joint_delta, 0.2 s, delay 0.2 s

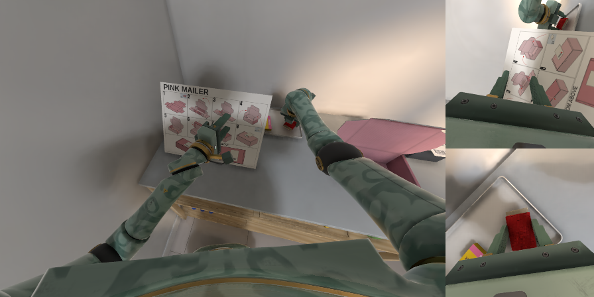R joints 57 14 -14 41 23 -83 73, 669 -402 817, 32 -34 -89, -73 -69 1, 49. L joints 18 10 -43 116 -1 -38 -54, 498 -44 1002, 82 -58 -5, -6 -1 -100, 44. Torso joints 330. Base. Camera 142 -6 1356, 58 -4 -81, -8 -100 0

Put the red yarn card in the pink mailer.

R380511591843603197578495 L500500500502500498500500
